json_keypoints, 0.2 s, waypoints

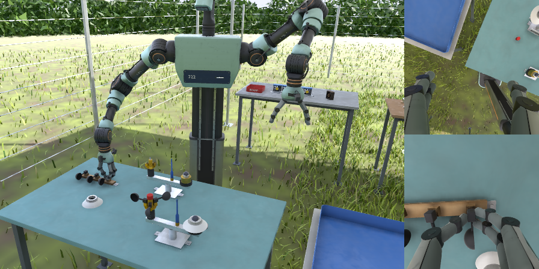R 225 -512 45, 0 0 -100, 34 94 0, 8, tips 0 -14 145, 12 13 146, -12 8 146. L 411 361 452, 0 0 -100, 0 -100 0, 126, tips 0 75 145, 12 -74 147, -12 -74 147. Base. Camera 1724 58 885, -93 -4 -36, -5 100 2
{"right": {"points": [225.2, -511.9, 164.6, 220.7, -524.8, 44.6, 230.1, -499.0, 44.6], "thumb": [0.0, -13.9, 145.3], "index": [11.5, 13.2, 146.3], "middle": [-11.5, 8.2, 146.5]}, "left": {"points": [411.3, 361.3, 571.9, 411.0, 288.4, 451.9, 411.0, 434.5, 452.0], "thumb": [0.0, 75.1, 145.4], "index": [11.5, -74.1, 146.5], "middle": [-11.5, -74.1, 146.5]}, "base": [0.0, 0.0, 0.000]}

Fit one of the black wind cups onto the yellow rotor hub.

{"right": {"points": [225.1, -510.6, 180.8, 221.7, -520.0, 60.8, 228.7, -501.2, 60.8], "thumb": [0.0, -3.5, 141.4], "index": [11.5, 5.7, 143.8], "middle": [-11.5, 0.2, 143.0]}, "left": {"points": [411.4, 361.4, 571.9, 411.1, 288.4, 451.8, 411.1, 434.5, 451.9]}, "base": [0.0, 0.1, 0.000]}
